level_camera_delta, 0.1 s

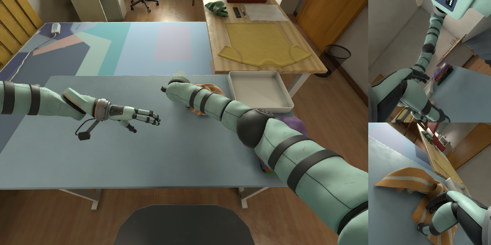R 37 579 484, 0 100 0, 67 -1 74, 33, tips 13 16 105, 18 62 105, 3 62 105. L -125 446 280, 55 84 0, -84 55 0, 81, tips 12 10 103, 18 -89 104, 4 -90 105. Base. Head 0 50. Camera 1371, 0 83 55, 100 0 0

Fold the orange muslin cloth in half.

R502503501500500500467t503528491i499482495m500490497 L500500501500500500500t500500500i500500500m500500500 B500500500 E500499
